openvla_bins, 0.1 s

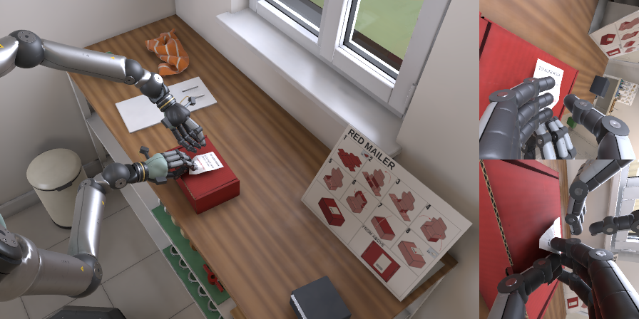R -161 15 1377, 81 -14 57, 29 -74 -60, 0, tips 0 -7 144, 23 -1 145, 0 7 147, -23 1 145. L -128 -52 1395, 61 76 21, 53 -20 -82, 12, tips 0 15 145, 23 -14 146, 0 -15 147, -23 -14 146. Base. Camera 1176, 0 -65 -76

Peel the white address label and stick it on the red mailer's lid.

128 128 128 128 128 128 0 128 128 128 128 128 128 128 128 128 128 128 128 138 136 126 128 128 128 25 128 128 128 128 128 128 128 128 128 128 128 128 128 128 128
